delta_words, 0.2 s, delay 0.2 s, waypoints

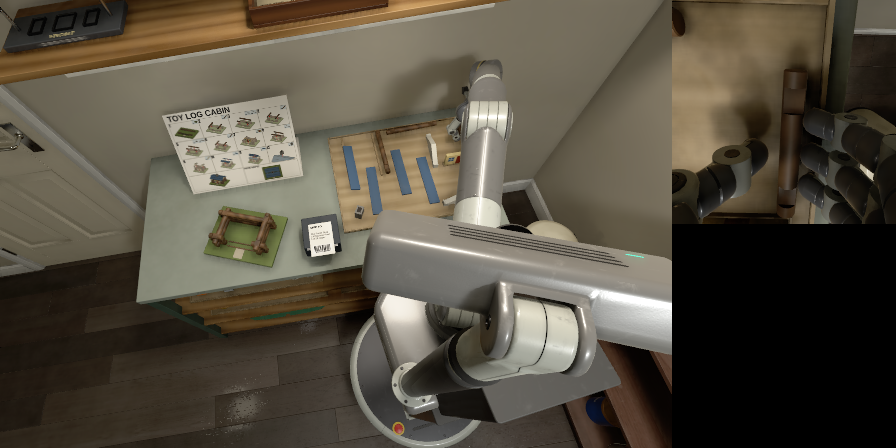R 401 1098 903, 0 100 0, 99 0 12, 25, tips 0 -25 176, 30 23 178, 0 24 178, -30 24 179. Base. Camera 1137, -7 89 45, 100 7 0

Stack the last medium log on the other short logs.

R left 12 near 2 tipaway 0 open 1t500500500i500500500m500500500r500500500 B500500500
